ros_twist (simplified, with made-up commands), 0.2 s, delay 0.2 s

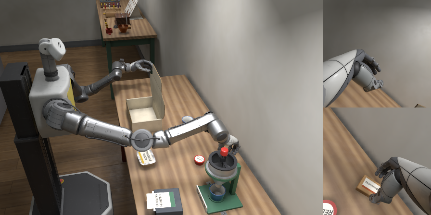R 864 -391 859, 0 0 -100, 92 40 0, 60, tips 12 12 134, 25 88 135, 6 89 135, -11 89 131. L 635 383 1001, 69 -70 -16, -72 -66 -23, 25, tips 15 -30 134, 25 -71 136, 7 -72 136, -11 -72 131. Base. Camera 283 -1351 1832, 20 81 -55, 97 -24 1

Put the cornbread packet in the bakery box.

right_twist: {linear: {x: 0.000, y: 0.003, z: -0.061}, angular: {x: 0.00, y: 0.00, z: 0.00}}
right_gripper: {position: 0.036}
right_thumb: {thumb_x: -0.004, thumb_y: -0.006, thumb_z: 0.000}
right_index: {index_x: 0.000, index_y: -0.018, index_z: 0.000}
right_middle: {middle_x: 0.000, middle_y: -0.024, middle_z: 0.000}
right_ring: {ring_x: 0.000, ring_y: -0.024, ring_z: 0.000}
left_twist: {linear: {x: -0.002, y: 0.001, z: 0.000}, angular: {x: 0.00, y: 0.00, z: 0.00}}
left_gripper: {position: 0.025}
left_thumb: {thumb_x: 0.000, thumb_y: 0.000, thumb_z: 0.000}
left_index: {index_x: 0.000, index_y: 0.000, index_z: 0.000}
left_middle: {middle_x: 0.000, middle_y: 0.000, middle_z: 0.000}
left_ring: {ring_x: 0.000, ring_y: 0.000, ring_z: 0.000}
cmd_vel: {linear: {x: 0.000, y: 0.000}, angular: {z: 0.00}}
